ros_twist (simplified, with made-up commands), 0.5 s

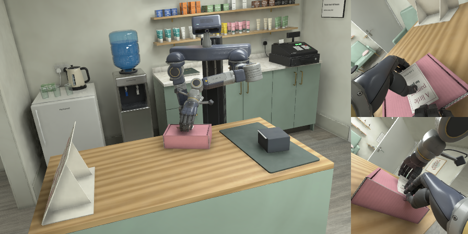R 492 -6 947, 71 0 -71, 71 0 71, 0, tips 13 44 120, 24 52 126, 4 50 126, -13 51 122, -28 53 109. L 584 -4 956, 12 -14 -98, -99 -2 -12, 47, tips 15 -16 125, 21 -78 125, 4 -78 125, -13 -78 122, -28 -80 109. Base. Camera 1919 463 1555, -87 -34 -35, -33 94 -8

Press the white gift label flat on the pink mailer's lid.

right_twist: {linear: {x: -0.001, y: 0.000, z: 0.000}, angular: {x: 0.00, y: 0.00, z: 0.00}}
right_gripper: {position: 0.001}
right_thumb: {thumb_x: -0.002, thumb_y: -0.001, thumb_z: 0.001}
right_index: {index_x: -0.001, index_y: -0.003, index_z: -0.002}
right_middle: {middle_x: 0.000, middle_y: 0.000, middle_z: 0.000}
right_ring: {ring_x: 0.000, ring_y: 0.000, ring_z: 0.000}
right_little: {little_x: 0.000, little_y: 0.000, little_z: 0.000}
left_twist: {linear: {x: 0.050, y: 0.000, z: -0.016}, angular: {x: 0.01, y: -0.01, z: -0.01}}
left_gripper: {position: 0.047}
left_thumb: {thumb_x: 0.000, thumb_y: 0.000, thumb_z: 0.000}
left_index: {index_x: 0.001, index_y: 0.002, index_z: 0.000}
left_middle: {middle_x: 0.000, middle_y: 0.000, middle_z: 0.000}
left_ring: {ring_x: 0.000, ring_y: 0.000, ring_z: 0.000}
left_little: {little_x: 0.000, little_y: 0.000, little_z: 0.000}
cmd_vel: {linear: {x: 0.000, y: 0.000}, angular: {z: 0.000}}
